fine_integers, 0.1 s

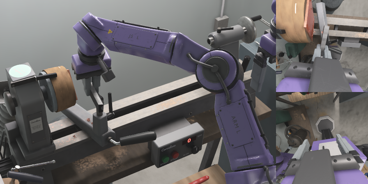R 291 44 1296, 0 0 -100, 0 -100 0, 94. L 623 374 1153, 16 -2 -99, -11 -99 0, 13. Camera -306 756 1959, 67 -38 -63, -49 -87 2
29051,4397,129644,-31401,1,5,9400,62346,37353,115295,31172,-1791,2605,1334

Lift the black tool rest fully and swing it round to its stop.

29015,4349,129640,-31395,2,2,9400,62028,37583,115574,31334,1486,2808,5
